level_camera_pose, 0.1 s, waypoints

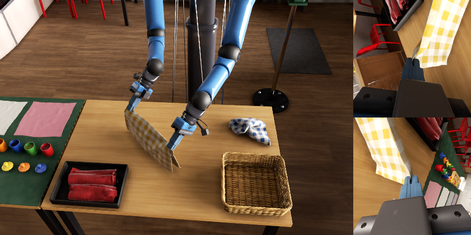R -246 984 1026, -55 70 -45, -54 -71 -45, 3. L -54 984 795, -55 70 -45, 54 71 45, 3. Base. Camera 1156, -2 72 70, 100 3 0
R438746506445570455446429455003 L487746449445570455554571545003 B500500500

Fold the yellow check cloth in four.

R442748509444569454447428456002 L490749451445569454553572545002
